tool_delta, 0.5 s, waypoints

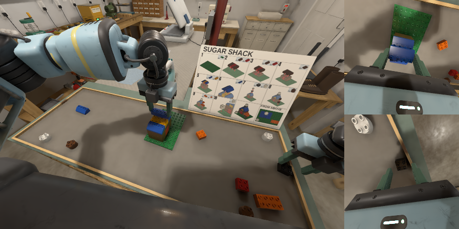R 391 385 122, 0 100 1, 85 0 -53, 52. L -45 314 295, 0 100 0, 93 0 -37, 63. Base. Head 10 49. Camera 442, 0 75 66, 100 0 0

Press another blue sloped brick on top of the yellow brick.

R500500527501500501500 L498501515500500500491 B500500500
